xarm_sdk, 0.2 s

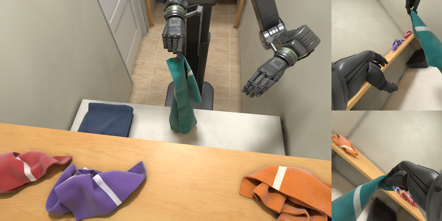R 508 -10 531, 58 5 -81, 81 7 59, 0, tips 14 45 103, 13 55 105, 5 38 53, -8 36 47, -18 35 43. L 540 226 445, 40 -41 -82, -65 50 -57, 62, tips 12 -2 104, 17 -77 106, 4 -77 105, -10 -77 102, -23 -78 91. Base. Camera 919 52 977, -45 -15 -88, -15 98 -9
right.set_servo_cartesian([508.2, -9.6, 530.7, 144.2, 0.0, 95.1])
right.set_gripper_position(0)
right.move_thumb(14.3, 44.8, 103.0)
right.move_index(12.9, 54.7, 104.7)
right.move_middle(4.9, 38.2, 53.3)
right.move_ring(-8.4, 35.7, 47.3)
right.move_little(-18.2, 35.4, 43.1)
left.set_servo_cartesian([540.1, 226.0, 444.9, -145.2, -3.6, -130.4])
left.set_gripper_position(651)
left.move_thumb(12.4, -2.4, 104.4)
left.move_index(17.2, -76.6, 105.7)
left.move_middle(3.8, -76.8, 104.7)
left.move_ring(-10.5, -77.1, 102.4)
left.move_little(-23.3, -78.3, 90.5)
base.move(0.0, 0.0, 0.0)

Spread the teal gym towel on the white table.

right.set_servo_cartesian([508.2, -9.6, 530.9, 144.2, 0.0, 95.1])
right.move_thumb(20.2, 81.4, 76.0)
right.move_index(21.2, 15.9, 81.3)
right.move_middle(4.9, 38.0, 53.0)
right.move_ring(-8.8, 35.2, 46.9)
right.move_little(-17.9, 35.5, 43.1)
left.set_servo_cartesian([540.3, 225.9, 444.9, -145.2, -3.5, -130.4])
base.move(0.0, 0.1, 0.0)
